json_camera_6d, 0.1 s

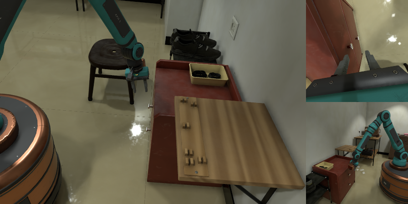R -64 -63 1272, 13 77 62, -99 8 11, 49. Base. Camera 1209, 8 -77 -63
{"arm": {"position": [-0.064, -0.063, 1.272], "rotation": [-0.032, 0.628, -0.778, -0.991, 0.081, 0.106], "gripper": 0.049}, "base": [0.000, 0.000, 0.000]}

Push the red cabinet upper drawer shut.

{"arm": {"position": [-0.097, -0.102, 1.242], "rotation": [-0.033, 0.633, -0.773, -0.999, -0.013, 0.032], "gripper": 0.075}, "base": [0.000, 0.000, 0.000]}
